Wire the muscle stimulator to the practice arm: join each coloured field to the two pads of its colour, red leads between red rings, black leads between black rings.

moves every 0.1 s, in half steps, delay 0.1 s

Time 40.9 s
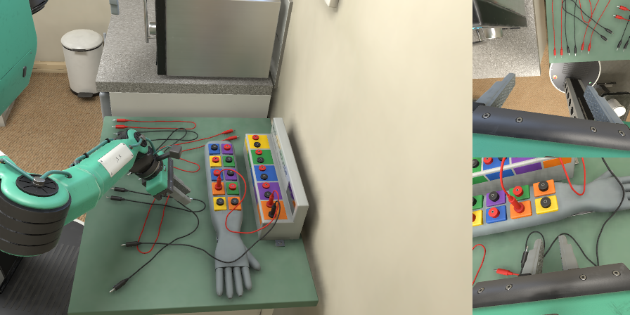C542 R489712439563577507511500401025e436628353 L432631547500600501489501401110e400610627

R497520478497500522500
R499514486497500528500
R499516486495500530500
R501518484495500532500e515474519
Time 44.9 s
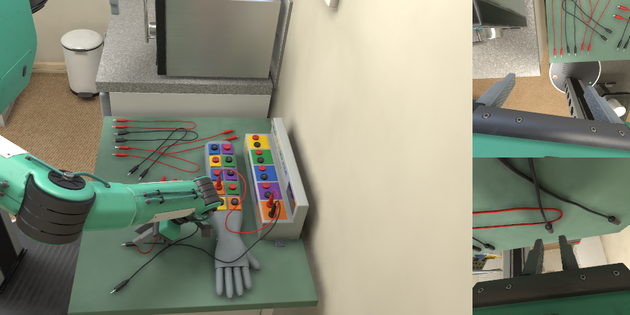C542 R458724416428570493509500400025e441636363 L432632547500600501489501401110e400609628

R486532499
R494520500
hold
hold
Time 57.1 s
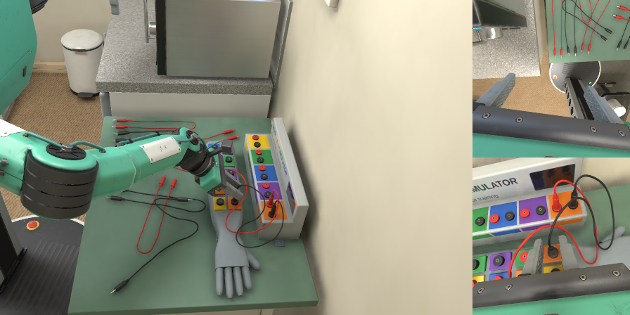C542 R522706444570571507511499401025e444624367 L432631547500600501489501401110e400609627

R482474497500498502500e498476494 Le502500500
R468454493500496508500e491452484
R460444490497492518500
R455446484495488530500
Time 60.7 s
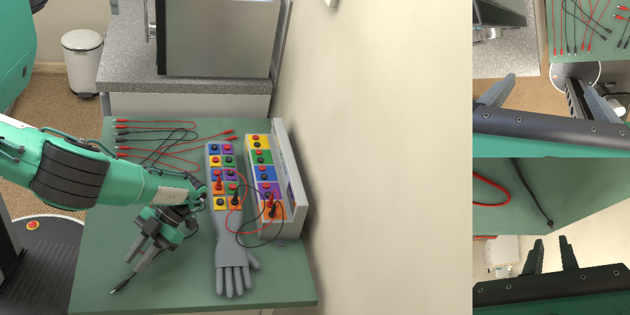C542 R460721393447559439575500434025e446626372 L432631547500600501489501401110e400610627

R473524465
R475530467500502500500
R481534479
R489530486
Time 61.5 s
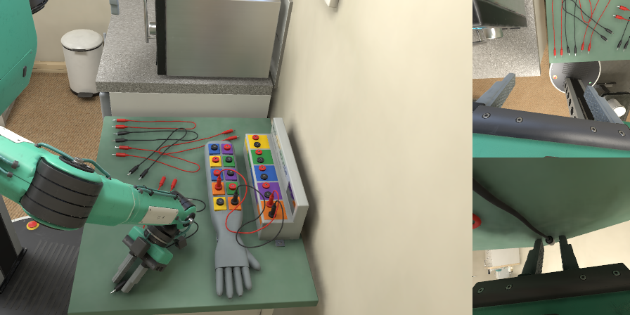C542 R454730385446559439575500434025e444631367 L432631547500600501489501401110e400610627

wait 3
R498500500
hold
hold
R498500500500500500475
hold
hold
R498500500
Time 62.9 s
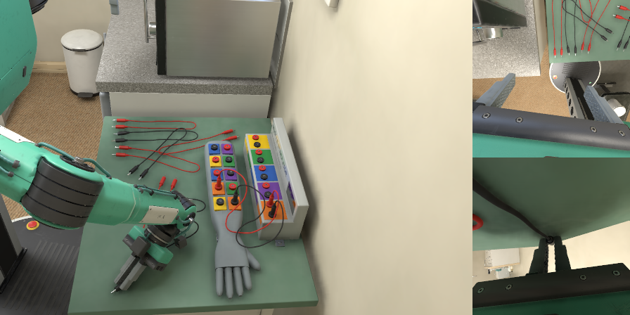C542 R455730386446559439575500434011e444631367 L432631547500600501489501401110e400610627

R502464500508504494500
R508430504515510487500
R529408515521514479500
R545412530523516477500
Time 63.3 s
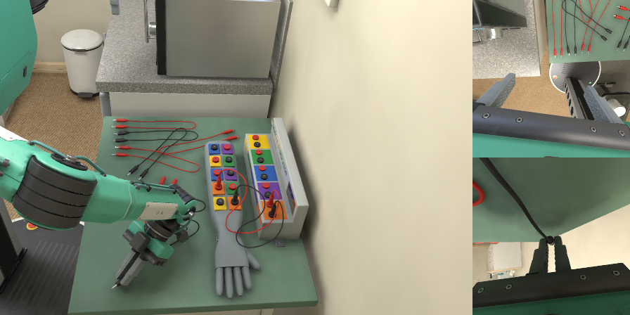C542 R456723386448564444573500432011e441625362 L432632547500600501489501401110e400610627

R564422543525516475500
R574436551525518473500
R578444553523518471500e500468504
R578446555523516471500e502472508
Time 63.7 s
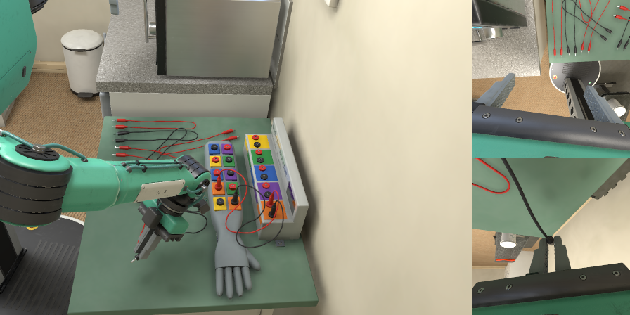C542 R468708395455581463564500423011e438615356 L432631547500600501489501401110e400610627

R576446555521516471500
R578448555521518469500
R578450555521518469500
R576454555521516467500
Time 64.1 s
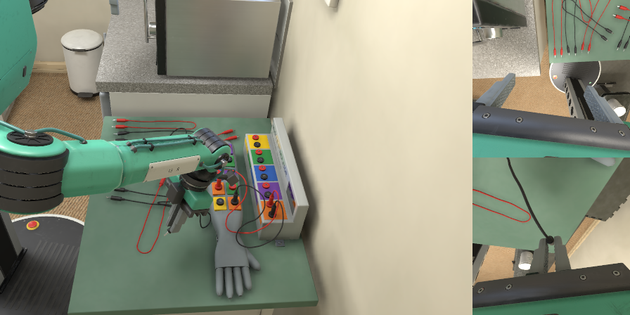C542 R485697406470593480554500416011e438610357 L432632547500600501489501401110e400610627

R576460557519516467500e509488518
R578468557517516467500e515490527
R581476561517516467500
R578484559517518465500
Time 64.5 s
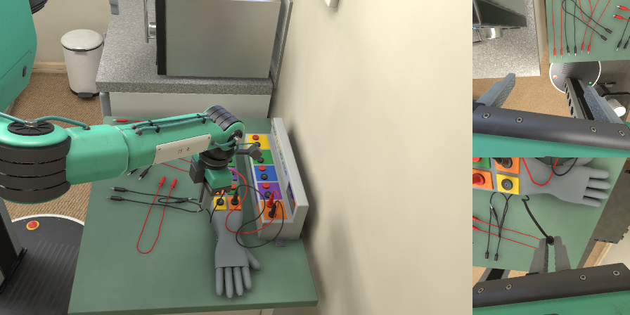C542 R502689418491600496544500410011e440607361 L432631547500600501489501401110e400609628

R579492561515518465500
R579494561513518465500e520508539
R581496561513516463500e522506545
R579498561511516464500
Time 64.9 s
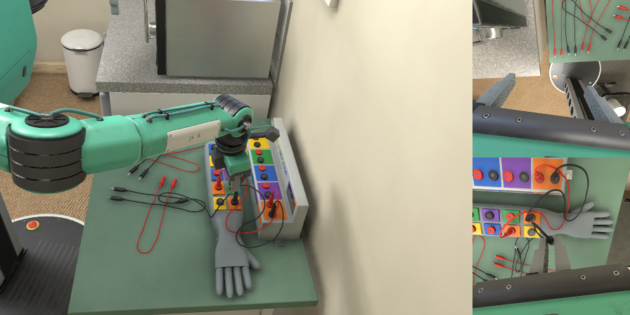C542 R517687430512599505534500406011e443609367 L432632547500600501489501401110e400610628

R577504561511516464500
R574514559509518464500
R560542550506518462500
R544570538507516464500e518540547
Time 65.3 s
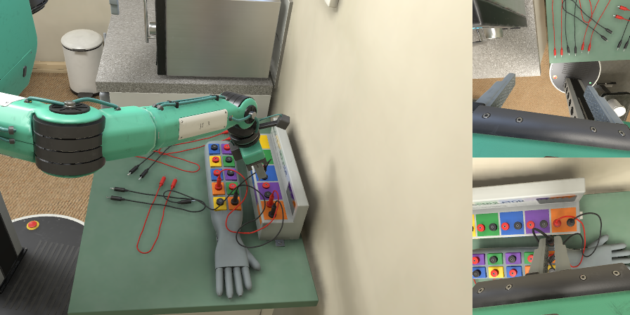C542 R536687444541591509520500402011e448611378 L432631547500600501489501401110e400610627

R521578521505512472500
R504566506503508484500
R496538498502504492500
hold
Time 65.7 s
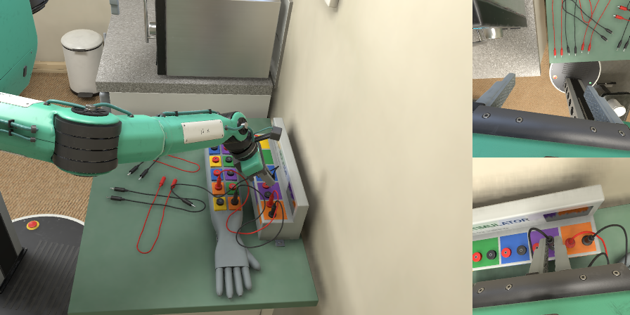C542 R542701450558581507511500401011e450619384 L432632547500600501489501401110e400609627

R496500498
hold
hold
hold
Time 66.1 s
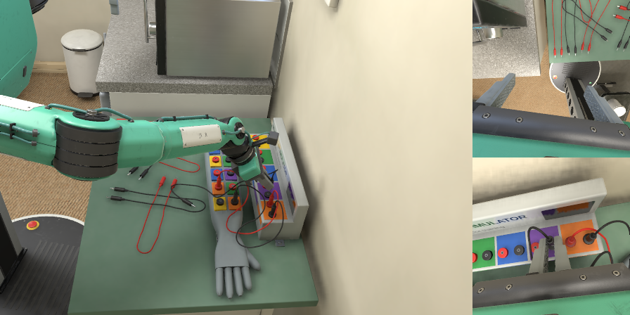C542 R542703450560580507511501401011e450620384 L432632547500600501489501401110e400610627

R496498496
hold
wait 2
R498502500498500500500
R496508500498500502500
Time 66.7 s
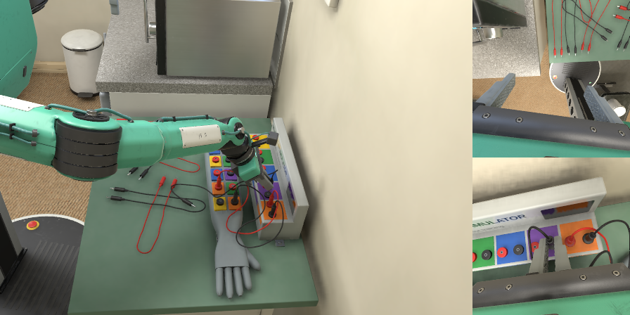C542 R542703450559580507511500401011e450620384 L432632547500600501489501401110e400610627

R494510500
R496510500
R498512500
R498512498
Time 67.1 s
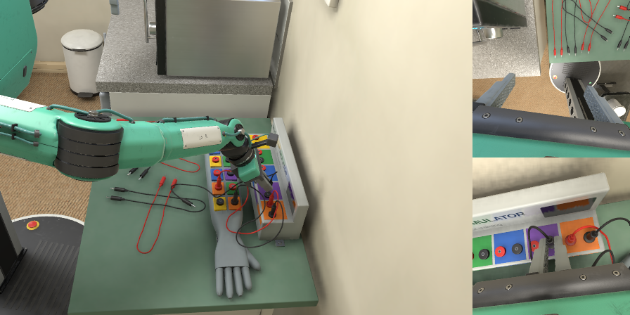C542 R541705450559581506511500401011e450621385 L432632547500600501489501401110e400610627

R498508498
hold
hold
hold
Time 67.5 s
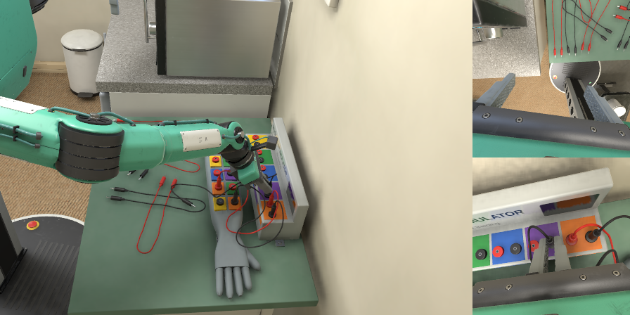C542 R541707450559581506511500401011e451623385 L432631547500600501489501401110e400609627

R498510498e502506510
R496520498e502508512
R496524496e502516510
R496526496
R496524496
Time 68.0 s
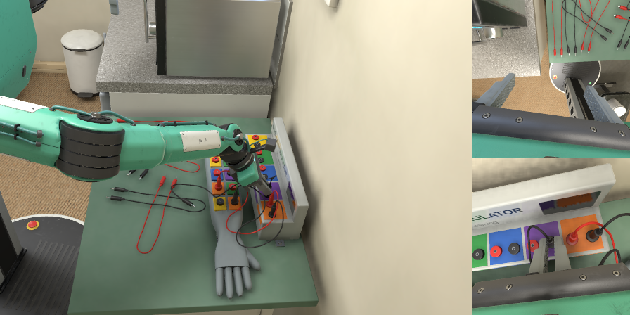C542 R541709450559580506511500401011e451623386 L432631547500600501489501401110e400609627

R496520496
R496508496
R496496496
R496494496
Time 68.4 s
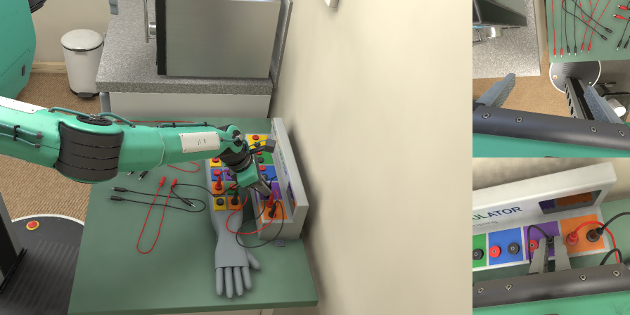C542 R541710450560580506511500401011e451624386 L432632547500600501489501401110e400609627

hold
hold
hold
R496494498500500500514
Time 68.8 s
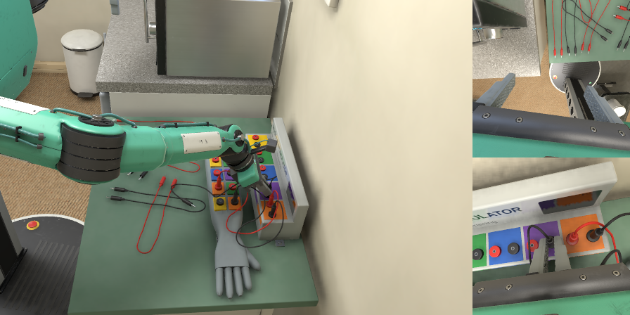C542 R542710450559581506511500401011e451624386 L432632547500600501489501401110e400609628

hold
hold
R498496498
R498494498
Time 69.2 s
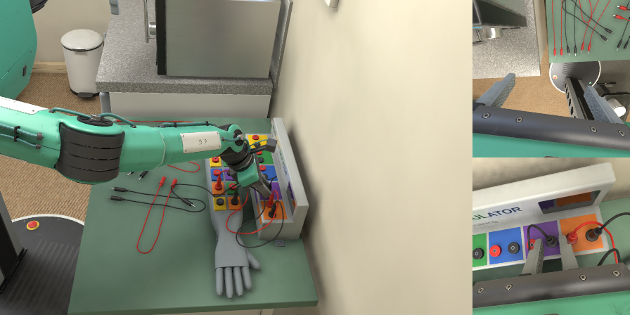C542 R541709450559581506511500401025e451624385 L432631547500600501489501401110e400609627

R488476498498498502500
R476456497498494504500
R472448497498484510500e493462478
R472456497497474516500
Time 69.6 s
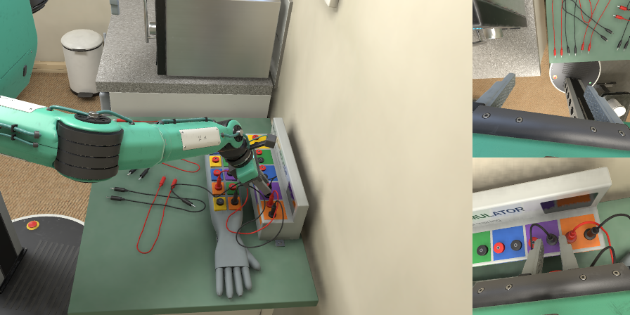C542 R540706450558581506512499401025e450620383 L432632547500600501489501401110e400609628

R472460499495468520500
R468466501495468522500
R464468501493468522500
R460472502491468520500
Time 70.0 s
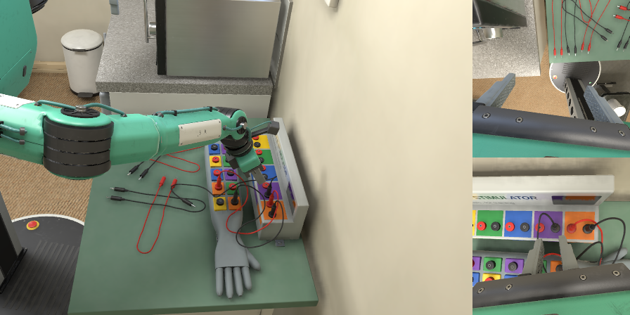C542 R534697450543589515533499406025e448615379 L432631547500600501489501401110e400609627

R458476504491468518500
R458478506489468518500
R456484508487468519500
R456486508487468519500e505494518
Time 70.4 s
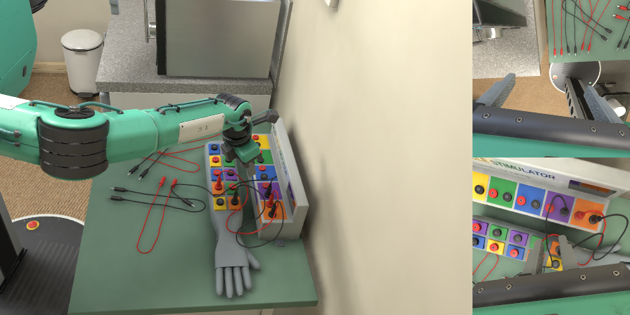C542 R526692451529594517551500414025e448613378 L432631547500600501489501401110e400609628

R454490508487468517500e505488520
R454492508485468517500
R452496510483468515500
R452498510483470515500
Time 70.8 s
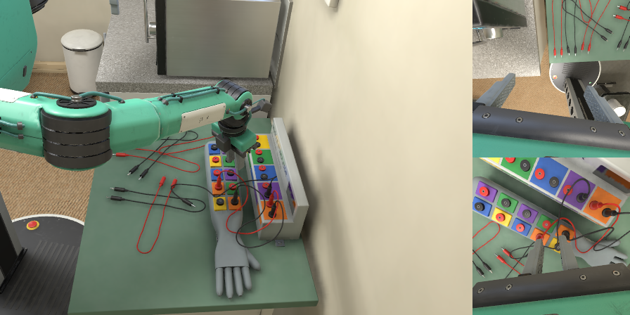C542 R516690453511599511572500431025e449611381 L432631547500600501489501401110e400609627

R452498510483470513500
R454500510483468513500
R454502510480468511500
R454502510480468511500
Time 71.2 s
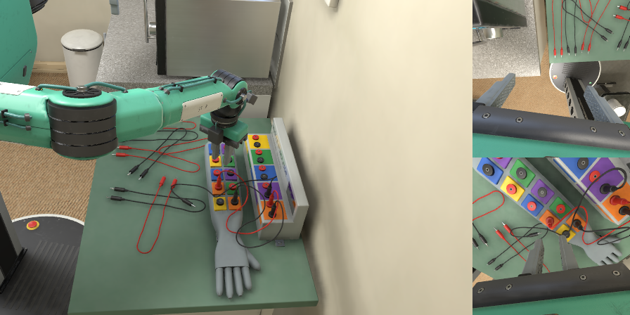C542 R508690455501600501584500446025e450610386 L432632547500600501489501401110e400609627

R454502510480468509500e508488542
R454504510478468507500
R454508510478470505500
R454512510478470505500
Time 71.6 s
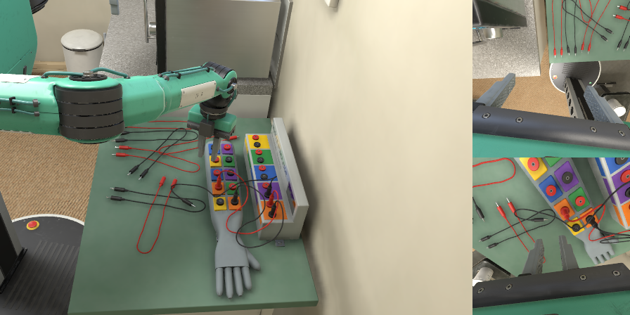C542 R498691458495599484595500470025e451607393 L432632547500600501489501401110e400609627

R458516510478468505500
R460520508478468503500
R464528507478468501500
R470532505478468499500e504504550
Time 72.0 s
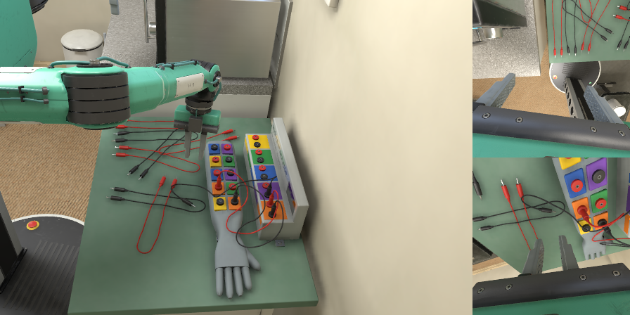C542 R491693460497595469599500490025e452607401 L432631547500600501489501401110e400609627

R476538505478468499500e502506550
R480540503478470497500
R484544501478470495500
R490542496480468495500
